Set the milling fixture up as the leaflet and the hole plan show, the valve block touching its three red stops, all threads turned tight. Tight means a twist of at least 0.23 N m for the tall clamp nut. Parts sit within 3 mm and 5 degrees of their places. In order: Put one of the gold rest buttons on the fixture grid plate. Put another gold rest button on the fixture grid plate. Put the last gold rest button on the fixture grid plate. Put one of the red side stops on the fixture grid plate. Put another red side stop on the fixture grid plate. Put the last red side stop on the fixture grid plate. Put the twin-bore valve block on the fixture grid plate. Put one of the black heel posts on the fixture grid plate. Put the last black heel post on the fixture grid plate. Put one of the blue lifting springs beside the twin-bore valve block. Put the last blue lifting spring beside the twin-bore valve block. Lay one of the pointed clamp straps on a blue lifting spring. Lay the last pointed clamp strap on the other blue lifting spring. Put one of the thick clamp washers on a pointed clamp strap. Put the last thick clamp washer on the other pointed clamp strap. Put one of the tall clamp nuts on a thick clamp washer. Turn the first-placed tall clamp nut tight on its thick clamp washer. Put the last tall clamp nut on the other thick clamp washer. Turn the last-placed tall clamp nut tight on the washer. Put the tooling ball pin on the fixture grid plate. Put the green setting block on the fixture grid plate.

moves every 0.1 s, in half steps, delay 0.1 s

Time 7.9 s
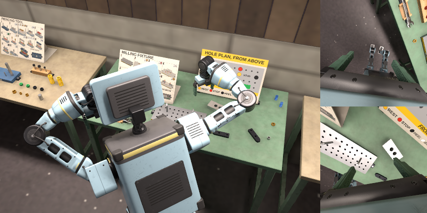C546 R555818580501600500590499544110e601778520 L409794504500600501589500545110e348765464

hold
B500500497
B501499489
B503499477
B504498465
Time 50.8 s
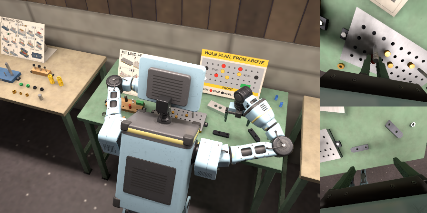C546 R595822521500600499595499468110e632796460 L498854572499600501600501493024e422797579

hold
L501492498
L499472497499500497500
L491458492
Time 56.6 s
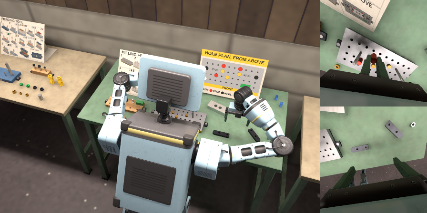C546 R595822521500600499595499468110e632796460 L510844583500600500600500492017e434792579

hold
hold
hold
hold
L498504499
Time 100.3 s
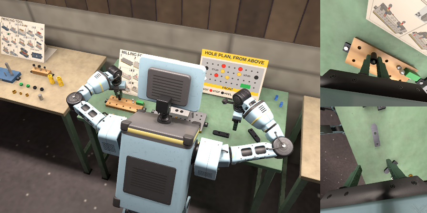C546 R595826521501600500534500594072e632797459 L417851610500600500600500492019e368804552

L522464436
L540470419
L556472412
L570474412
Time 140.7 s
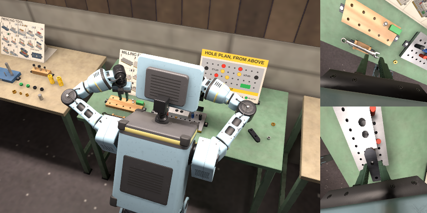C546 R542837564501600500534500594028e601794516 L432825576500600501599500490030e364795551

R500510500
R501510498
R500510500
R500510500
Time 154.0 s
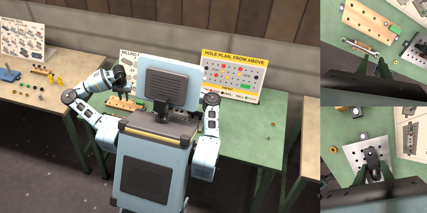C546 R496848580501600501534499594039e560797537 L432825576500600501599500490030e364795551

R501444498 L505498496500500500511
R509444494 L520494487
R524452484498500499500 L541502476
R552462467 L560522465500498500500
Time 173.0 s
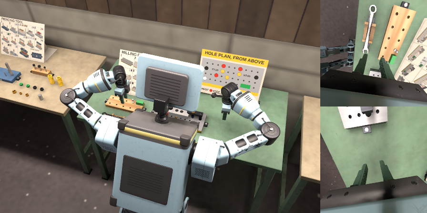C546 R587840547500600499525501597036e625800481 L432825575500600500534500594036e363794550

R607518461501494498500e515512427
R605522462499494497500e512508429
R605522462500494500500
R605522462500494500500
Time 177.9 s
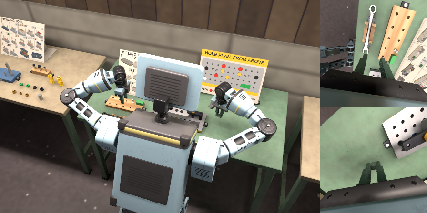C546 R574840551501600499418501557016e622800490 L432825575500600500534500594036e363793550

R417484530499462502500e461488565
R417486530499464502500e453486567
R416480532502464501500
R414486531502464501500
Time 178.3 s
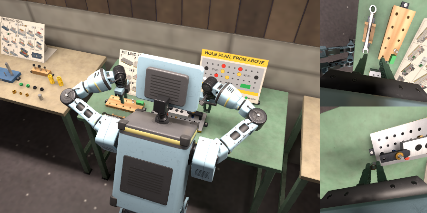C546 R556836558501600499405502532016e613797504 L432825575500600500534500594036e363794550

R414488531500464500500
R413488533500464500500
R412488534502464501500e433484554
R409488535502462501500
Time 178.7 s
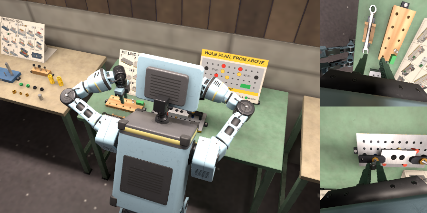C546 R538833564501600499400501505016e599795518 L432825575500600500534500594036e363793550

R407490536502462501500
R402492535502464501500
R401496537502466501500
R404502536502468501500e411490536
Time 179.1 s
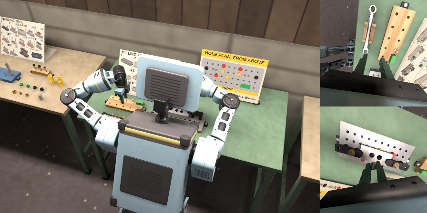C546 R517831572501600499402501478016e582793529 L432825575500600500534500594036e363794550

R410510533502470501500
R432520526502476501500
R456528517502482501500
R479520510502490501500
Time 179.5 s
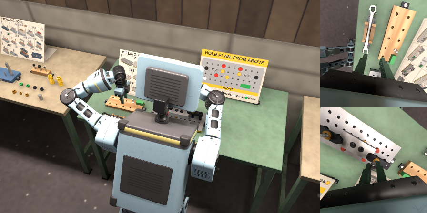C546 R500834578501600500409501459016e564792535 L432825575500600500534500594036e363793550

hold
hold
hold
R500502500
R501508503500502500500
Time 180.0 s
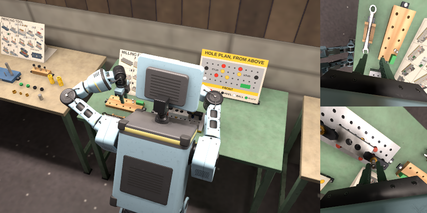C546 R498836579500600500410500456016e561794536 L432825575500600500534500594036e363794550

R501512503
R500512500
R500510500
R500510500
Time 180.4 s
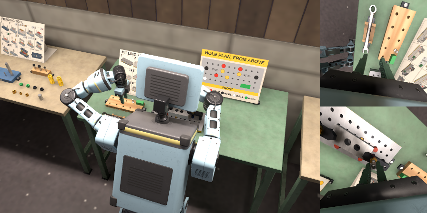C546 R498838579500600500410501457016e561795536 L432825575500600500534500594036e363794550

R500512500
R500512500
R500512500
R500510500
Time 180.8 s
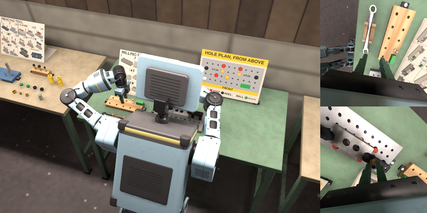C546 R498841579500600500410500457016e562796536 L432825575500600500534500594036e363794550

hold
hold
R500502500500546500500e500498500
R500502500500592500500
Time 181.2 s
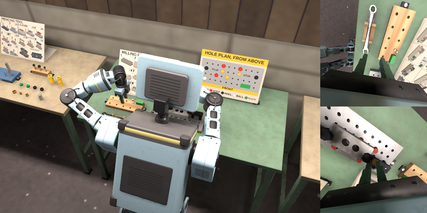C546 R498841579500600500408501460016e562797536 L432825575500600500534500594036e363794550

R500502500499612502500e500492500
R500502500499612502500 Le501506503
R500502500500614500500
R500502500497612501500
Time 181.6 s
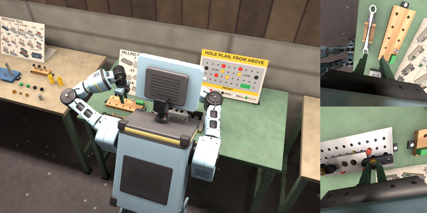C546 R498842579501600500408500539016e562795536 L432825575500600500534500594036e363794550

R500502500499612502500
R500502500500612500500e500496500
R500502500500612500500
R500502500500612500500e500494500
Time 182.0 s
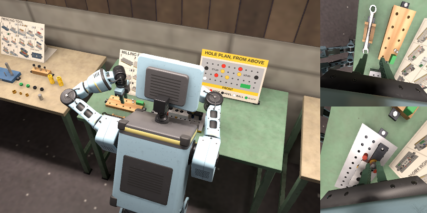C546 R498842579501600500467500594016e562795536 L432825575500600500534500594036e364794550

R500502500500612500500
R500502500500612500500
R500502500499612502500e500494500
R500502500499612502500
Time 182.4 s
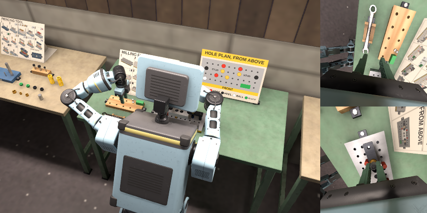C546 R498842579501600500548499588016e562795536 L432825575500600500534500594036e364795550

R499502502500612500500
R499502502500612500500e497494501
R499502502499612502500
R500502500499612502500e500490500
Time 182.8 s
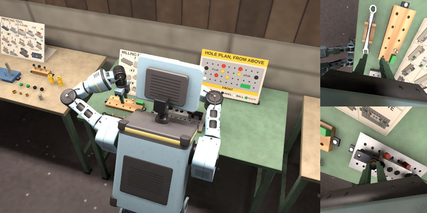C546 R498842579501600500597499524016e562793536 L432825575500600500534500594036e364795550

R500502500500612500500
R500502500500612500500
R500502500499612502500e502496501
R500502500499612502500
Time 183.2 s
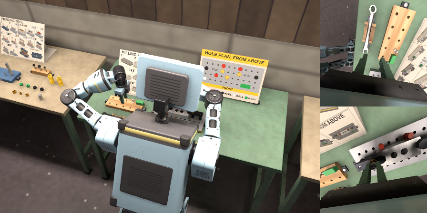C546 R498842579501600500583500444016e562792536 L432825575500600500534500594036e364794550

R500502500500614500500e498492499
R500502500500606500500
R500502500499566502500
R500502500499524502500
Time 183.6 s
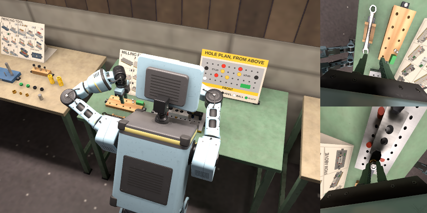C546 R498842579501600500520500402016e562790535 L432825575500600500534500594036e364795550

hold
hold
R500502500500452500511e500500500
R500502500500406500500
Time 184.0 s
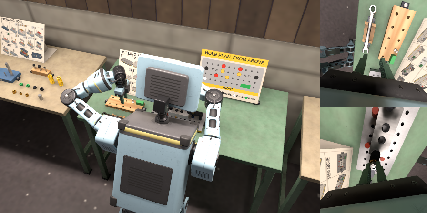C546 R498842579501600500519500402016e562790535 L432825575500600500534500594036e364795550

R500500500500386500500
R500498500499386502500e503508502
R500498500500388500500
R502500501500388500500e503504499
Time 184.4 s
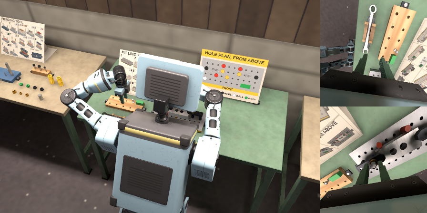C546 R498842579500600500585500447027e562792536 L432825575500600500534500594036e364794550

R500500500500386500500
R500498500500386500500
R500500500500388500500e500502500
R500500500500388500500
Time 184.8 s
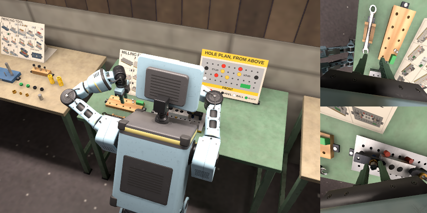C546 R498842579500600500596500528027e562793536 L432825575500600500534500594036e364795550

R500498500502388501500
R500500500500386500500
R500500500500386500500e500504500
R500500500500386500500
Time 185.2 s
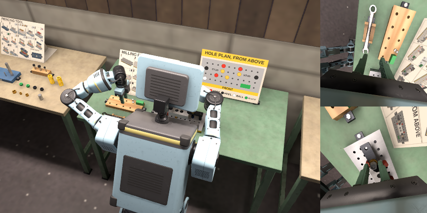C546 R498842579500600500544500590027e562795536 L432825575500600500534500594036e364794550

R500500500502388501500
R500500500500388500500e500504500
R500498500501388498500
R500498500500388500500e501496498
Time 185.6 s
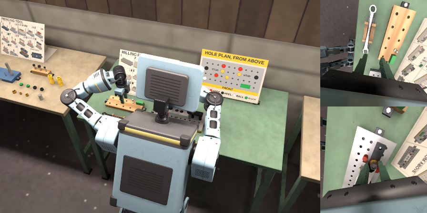C546 R498842579500600500463501593027e562796536 L432825575500600500534500594036e364795550

R500500500500386500500
R502500501502394501500
R500502500502434501500
R500500500500484500473
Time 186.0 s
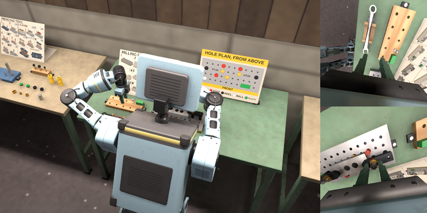C546 R498841579500600500408500540027e562796536 L432825575500600500534500594036e364794550

R498500499500542500500
R497500501500588500500e501492498
R500500500500610500500
R500500500498614499500
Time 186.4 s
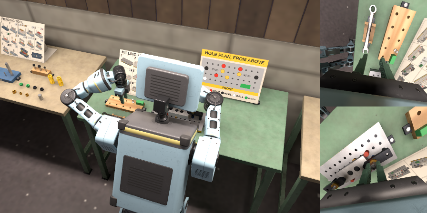C546 R498841579500600500430500572016e562796536 L432825575500600500534500594036e364795550

R500500500500614500500e501492498
R500500500500612500500
R500500500500612500500
R500500500500614500500
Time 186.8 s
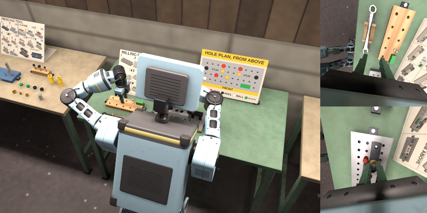C546 R498842579501600500507500600016e562794536 L432825575500600500534500594036e363794550

R500500500499612502500e500490500
R500500500500612500500
R500500500500614500500
R500500500499612502500
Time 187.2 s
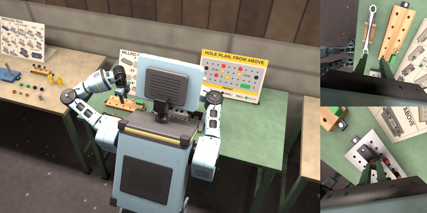C546 R498842579501600500579499562016e562793536 L432825575500600500534500594036e363794550

R500500500499612502500e500492500
R500500500500614500500
R500500500500614500500
R500500500499614502500e499492502
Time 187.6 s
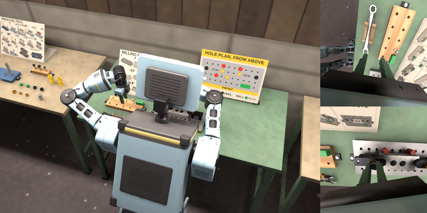C546 R498842579501600500598499483016e562792536 L432825575500600500534500594036e364794550

R500500500499612502500
R500500500500612500500
R500500500500612500500e498492499
R500500500499604502500
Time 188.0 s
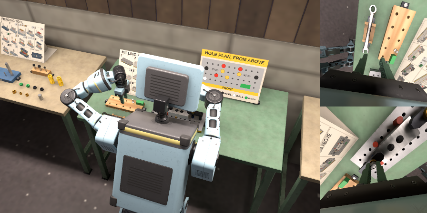C546 R498842579501600500553500415016e562791535 L432825575500600500534500594036e364794550

R500500500500566500500
R500500500500526500500
hold
hold
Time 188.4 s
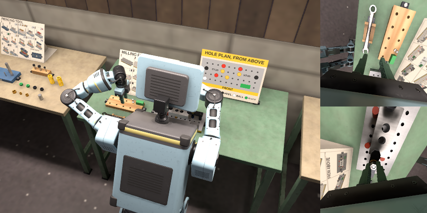C546 R498842579500600500515500401016e562790535 L432825575500600500534500594036e364795550

R500500500500452500511e500500500
R500500500500406500500
R500500500500388500500e499506502
R500500500500388500500
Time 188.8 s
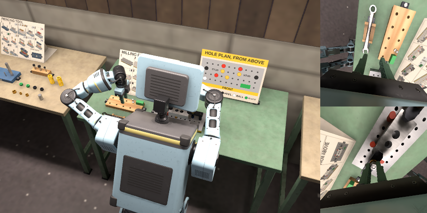C546 R498842579500600500556500417016e562790535 L432825575500600500534500594036e364794550

R500500500500388500500
R500500500500388500500e499504502
R500500500500386500500
R500500500500386500500
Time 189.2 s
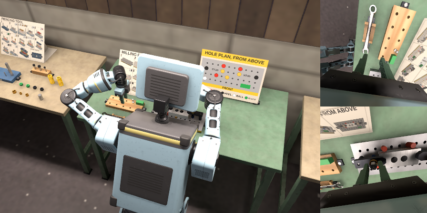C546 R498842579500600500599500486027e562792536 L432825575500600500534500594036e364794550

R500500500500386500500e499508502
R500500500500386500500
R500500500500388500500e500504500
R500500500500388500500
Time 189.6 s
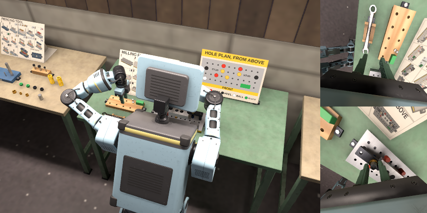C546 R498842579500600500576500564027e562794536 L432825575500600500534500594036e364795550

R500500500502388501500
R500502500500388500500e500502500
R500500500500386500500
R500500500500386500500
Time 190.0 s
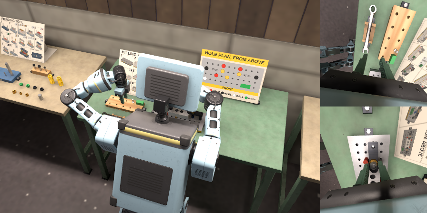C546 R498842579501600500504500600027e562795536 L432825575500600500534500594036e364794550

R500500500502388501500e499502502
R500500500502388501500
R500500500500388500500
R500500500500394500500
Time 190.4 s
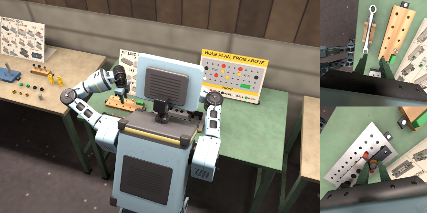C546 R498842579500600500428500570027e562796536 L432825575500600500534500594036e363794550

R500500500500434500500e500496500
R500500500500482500473
R500500500500542500500
R500500500500590500500
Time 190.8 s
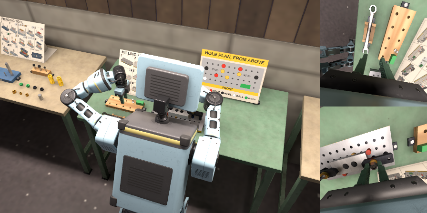C546 R498842579500600499409501541019e562796536 L432825575500600500534500594036e364795550

R500500500500610500500
R500500500500612500500e504492498
R500500500500614500500
R500500500500614500500
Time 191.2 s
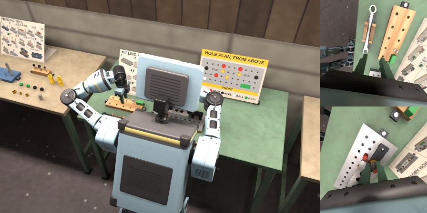C546 R498842579500600500465500594018e562796536 L432825575500600500534500594036e364794550

R500500500500614500500
R500500500498612499500e498490499
R500500500498612499500
R500500500498612499500
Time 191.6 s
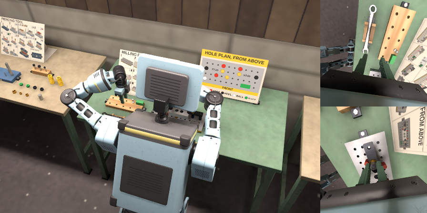C546 R498842579500600500547500588018e562795536 L432825575500600500534500594036e364794550

R500500500500614500500
R500500500500612500500e501490498
R500500500499612502500
R500500500500614500500
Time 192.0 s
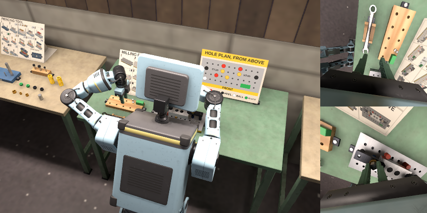C546 R498842579501600500597499524018e562793536 L432825575500600500534500594036e364794550

R500500500500614500500e500492500
R500500500499614502500
R500500500500612500500
R500500500500612500500e502490497
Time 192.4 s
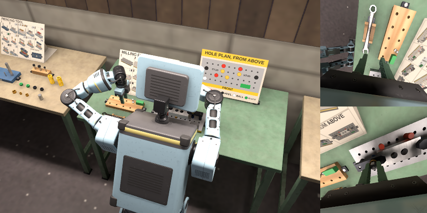C546 R498842579501600500583500444018e562792536 L432825575500600500534500594036e364795550

R500500500500612500500
R500500500500606500500
R500500500499566502500
R500500500499524502500
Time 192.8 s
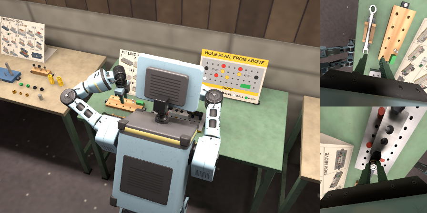C546 R498842579501600500520500402018e562790535 L432825575500600500534500594036e364794550

R500500500500504500500
hold
R500500500500492500510
R500500500500454500509e501496498
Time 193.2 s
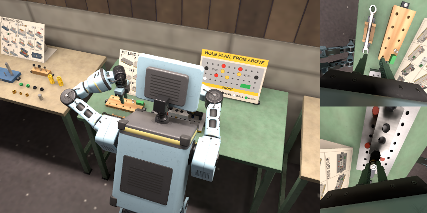C546 R498842579500600500516500401018e562790535 L432825575500600500534500594036e364794550

R500500500500414500500
R500498500500396500500
R500500500500392500500
R500500500500390500500e499502502
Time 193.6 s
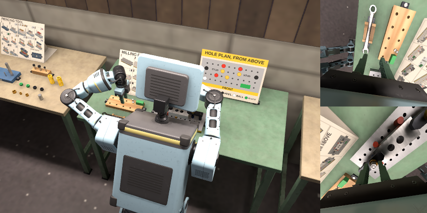C546 R498842579500600500570500429027e562791535 L432825575500600500534500594036e364794550

R500500500500390500500
R500500500502390501500
R500502500502390501500
R500500500500390500500e500504500
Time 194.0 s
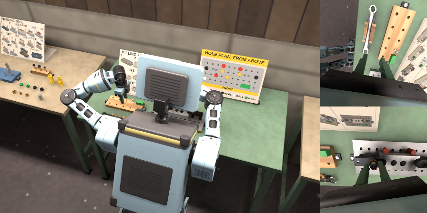C546 R498842579500600500600500503027e562793536 L432825575500600500534500594036e364795550

R500500500501390498500
R500500500501390498500
R500500500500390500500e500502500
R500500500500390500500
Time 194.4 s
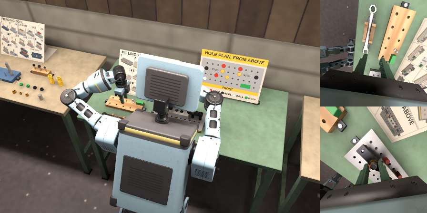C546 R498842579501600500567500575027e562795536 L432825575500600500534500594036e364795550

R500500500500390500500
R500500500500390500500e500502500
R500500500500392500500
R500500500500390500500
